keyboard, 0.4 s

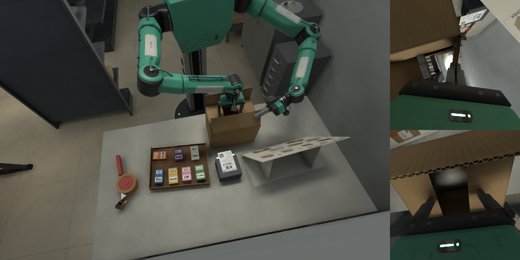R 132 865 628, 0 100 0, -99 0 -16, 110. L 252 814 561, -89 34 -31, 14 -44 -89, 3. Base. Camera 1066, -6 86 51, 100 7 0

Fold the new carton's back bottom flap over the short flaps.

R> r30 L> a2 f12 w16 k18 l3 x3
